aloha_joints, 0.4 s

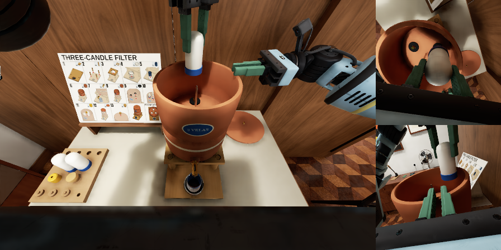R joints 108 57 -80 97 -11 52 -81, 511 -135 387, -2 100 -5, 100 2 0, 12. L joints 148 -5 -104 45 125 -103 99, 541 -15 439, -1 0 -100, 76 -65 -1, 47. Torso joints 432. Base. Head 0 51. Camera 176 1 556, 63 0 -78, 0 -100 0
[2.575, -0.083, -1.807, 0.791, 2.190, -1.797, 1.734, 0.43, 1.886, 0.997, -1.397, 1.695, -0.184, 0.914, -1.413, 0.10, 0.432, 0.000, 0.000, 0.000, 0.002, 0.888]

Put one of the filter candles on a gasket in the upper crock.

[2.567, -0.049, -1.846, 0.906, 2.211, -1.714, 1.777, 0.32, 1.889, 0.996, -1.404, 1.694, -0.192, 0.915, -1.406, 0.10, 0.431, 0.000, 0.000, 0.000, 0.002, 0.888]
